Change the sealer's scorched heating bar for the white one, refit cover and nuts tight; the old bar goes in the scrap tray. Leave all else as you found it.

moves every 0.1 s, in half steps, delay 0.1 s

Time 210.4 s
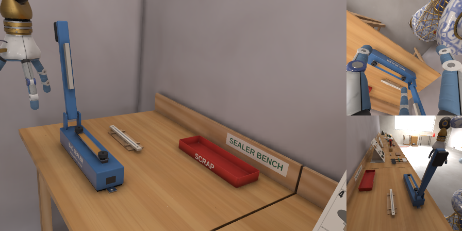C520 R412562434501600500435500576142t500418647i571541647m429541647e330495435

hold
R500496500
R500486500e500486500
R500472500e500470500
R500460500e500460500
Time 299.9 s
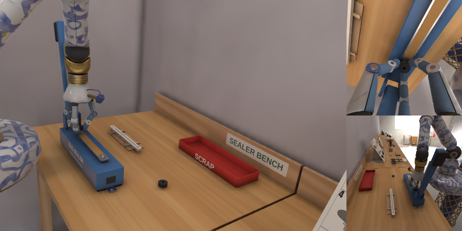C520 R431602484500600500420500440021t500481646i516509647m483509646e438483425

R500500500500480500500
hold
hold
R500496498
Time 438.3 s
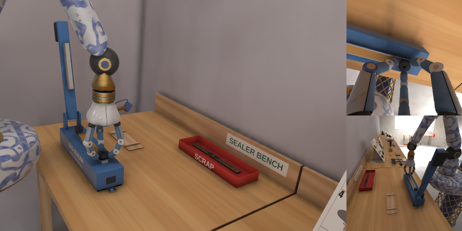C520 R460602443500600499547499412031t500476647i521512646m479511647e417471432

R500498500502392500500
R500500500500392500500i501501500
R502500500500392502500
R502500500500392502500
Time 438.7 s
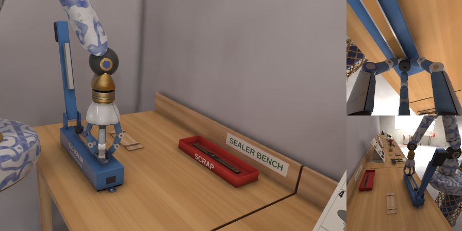C520 R460602443500600500594500465033t500475647i521512646m478512647e419470427

R500500498502392500500
R498500500502392500500
R500500500500392500500
R500500500500392502500e513504469
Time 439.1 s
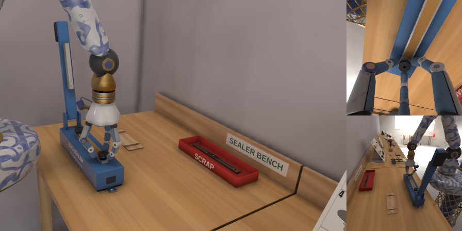C520 R460602443500600500590500544034t500475647i522513646m478512647e421471422

R500500500500392502500
R502498500502392500500
R500500500502392500500
R500500500500392500500
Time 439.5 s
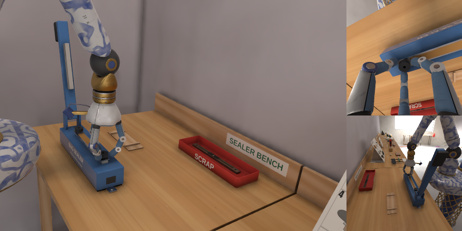C520 R460602443500600500519500598034t500475647i522513646m478512647e423472416

R500500500500390500500
R500500500500392500500
R500500500500392500500
R500498500502392500500
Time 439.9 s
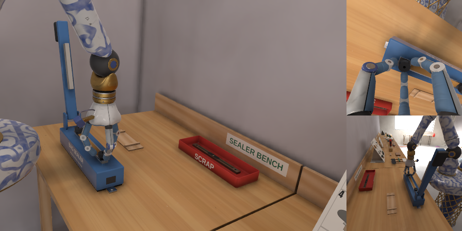C520 R460602443500600500441500581034t500475647i522513646m478512647e426473410

R500500500502392500500
R500502500500392500500
R500502500500400500500e519518461
R500500500500438500500
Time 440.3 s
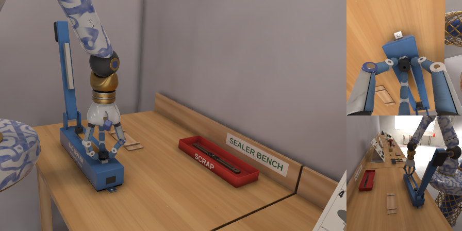C520 R460602443500600500402500522034t500475647i522513646m478512647e428476403

hold
R500500500500498500500
R500500500
Rt500503500i498499500m503498499
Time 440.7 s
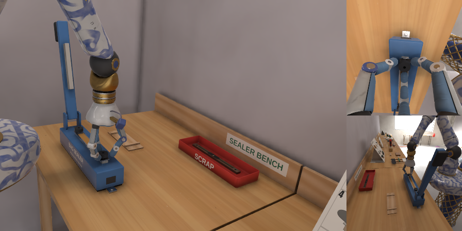C520 R460602443500600500401500484034t500475647i522513646m478512647e430477400

R498502500500502500500t500505500i496498500m505497499
R498502500500504500500t500505500m505497500
R498500500500504500500t500505500i496498500m504498500
R500500500500504500500t500500499i496498500m504498500
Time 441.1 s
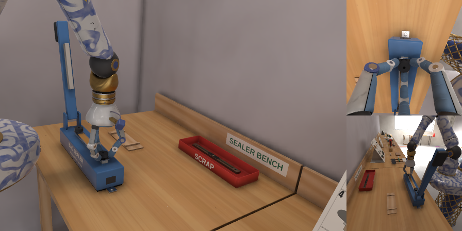C520 R460602443500600500401500485028t500479647i520512646m481511646e430477400

R500500500500506500500t500499500i496498500m500500499
R500500500500516500500t500504498i497498498m504497498
R500500500500552500500t500513495i488493493m513492493
R500500502500588500500t500516493i483490490m518489490
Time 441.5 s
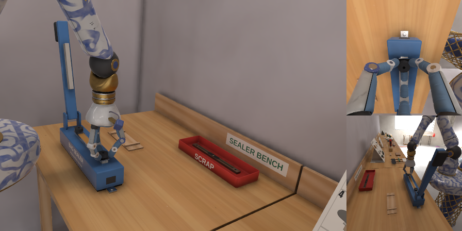C520 R460602443500600500401500490025t500479647i517510647m483510647e430477401

R500500502500604500500t500515493i482491490m519489489
R500498500500606500500t500516492i480490488m520487488
R500498500498608500500t500518491i477490486m521486486
R498498500498608500500t500519491i476490486m522485485
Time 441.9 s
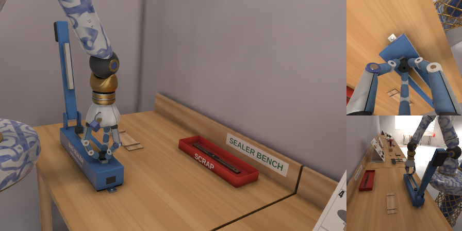C520 R460603443500600500415500552021t500482646i517508646m485510646e427474408

R498498500500608500500
R500498500500606500500
R500498500498606500500
R500498500498608500500
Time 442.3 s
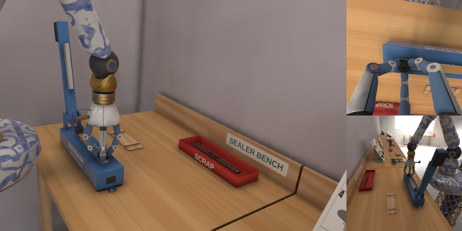C520 R460603443500600500489500599020t500482646i516508645m485510646e424472415

R500498500500608500500
R500498500500608500500
R500498500500606500500
R500498500500606500500i476491487
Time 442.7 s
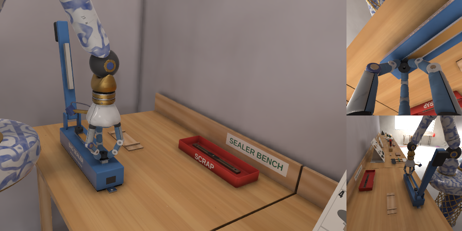C520 R460603443500600500565500576020t500482646i516508645m485510646e422471421

R498498500498608500500
R498498500498608500500
R500498500500606500500
R500498498500608498500e493498514
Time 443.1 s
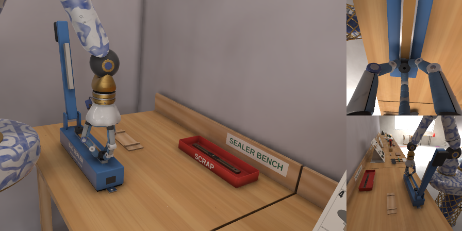C520 R460603443500600500600500506020t500483646i516509646m484510646e420471426

R498498498498606498500
R498498498498606500500i476491486m523484484
R498498498500608500500
R498498498500608500500
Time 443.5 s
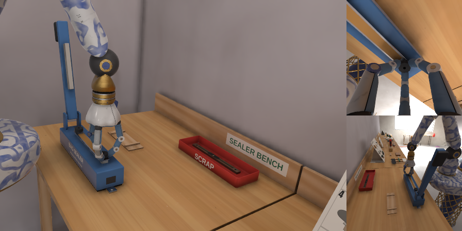C520 R460603443500600500573500432020t500483646i517509646m485511646e419471430

R498498498500608500500
R498498498498608500500i474492486m520481485
R498498500498608500500
R500498500498608500500i472494485m517480486
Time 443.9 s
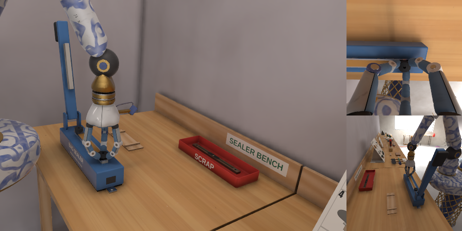C520 R460603443500600500501500400020t500482646i518508646m488513645e417471435

R500498498498608500500
R500498498500602500500i471495485m514478486
R500500500500490500500t501519490i471496485m513476487
Rt501519490i471498486m512474487
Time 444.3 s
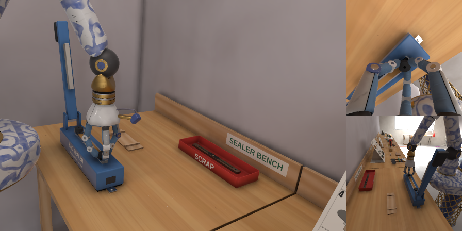C520 R460603443500600501430500429020t500482646i518507646m491515645e415472441

Rt501519490i471496485m513475486
Rt501519490i474494486m516477485
hold
Rt501516492i480492489m515480488
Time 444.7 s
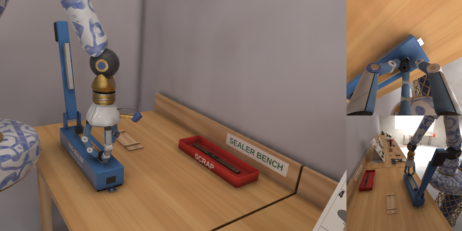C520 R460603443500600500448500415019t500482646i515510646m487512646e416472439

Rt500507497i491497496m507492496
Rt500499500i500501500m499500500
Rt500499500i500501500
Rt500499500i500501500m498500500
Rt500498500i501502500m498500500
Rt500496500i503503500m495501500
Rt500489500i509506500m488503500
Rt500485500i514507500m485505500
